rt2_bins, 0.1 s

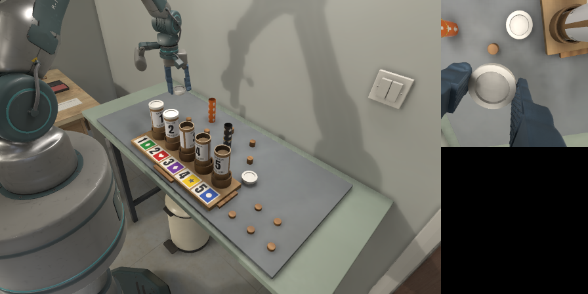R 454 364 161, 0 0 -100, -99 15 0, 50. Base. Camera 191 -571 667, 35 69 -63, 90 -43 3

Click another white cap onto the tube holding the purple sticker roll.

0 124 110 133 128 128 128 140 128 128 128
